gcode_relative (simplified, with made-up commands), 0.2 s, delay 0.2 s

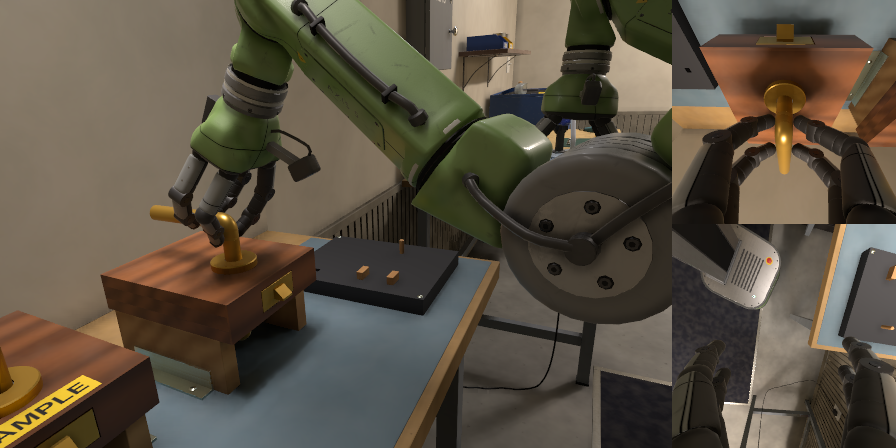R 344 -183 989, 3 12 -99, 88 47 8, 126, tips 18 -74 147, 18 74 147, -18 74 147, -18 -74 147. L 564 261 1004, 47 11 -88, -26 96 -2, 19, tips 18 18 145, 18 -18 146, -18 -17 145, -18 18 145. Base. Camera 112 502 1157, 69 -65 -31, -70 -71 -6

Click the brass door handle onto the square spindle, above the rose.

T2 G91 G1 X-12.9 Y-3.4 Z24.2 A0.0 B0.0 C0.0 S47.1
T2 M100 (thumb) 0.0 8.9 0.3
T2 M100 (index) 0.0 -8.0 -0.8
T2 M100 (middle) 0.0 -8.9 0.0
T2 M100 (ring) 0.0 8.8 0.3
